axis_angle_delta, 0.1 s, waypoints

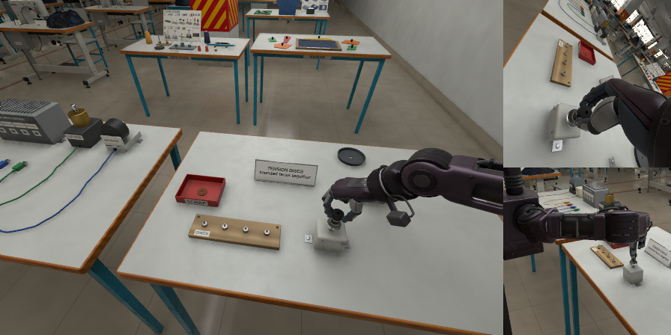R 457 -161 119, -1 -1 -100, 55 83 -1, 19, tips 13 23 104, 21 54 105, 6 56 106, -9 34 54, -18 33 48. Base. Camera 134 5 538, 74 7 -67, 9 -100 0

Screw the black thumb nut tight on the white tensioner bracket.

position: 0.0 0.0 0.0; rotation: 0.01 -0.02 -1.00 12.9; gripper: 0.5; thumb: 0.1 1.4 -0.4; index: -0.2 -0.8 -0.3; middle: -0.1 -1.2 -0.5; ring: 0.0 0.0 -0.2; little: 0.0 0.0 0.0
base: 0.0 0.0 0.0
